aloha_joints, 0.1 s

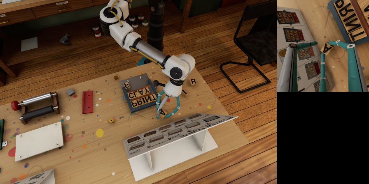R joints 33 80 -40 81 -123 84 97, 428 -693 47, -4 -42 -91, 10 90 -42, 48, tips 0 -29 200, 27 16 200, -26 16 200. Torso joints 430. Base. Camera 559 -1060 839, -32 44 -84, 83 55 -3
[0.574, 1.390, -0.692, 1.411, -2.147, 1.469, 1.690, 0.27, 0.000, -0.029, 0.200, 0.027, 0.016, 0.200, -0.026, 0.016, 0.200, 0.430, 0.000, 0.000, 0.000]

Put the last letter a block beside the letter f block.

[0.594, 1.409, -0.678, 1.430, -2.133, 1.505, 1.679, 0.25, 0.000, -0.030, 0.200, 0.024, 0.015, 0.199, -0.024, 0.015, 0.199, 0.430, 0.000, 0.000, 0.000]
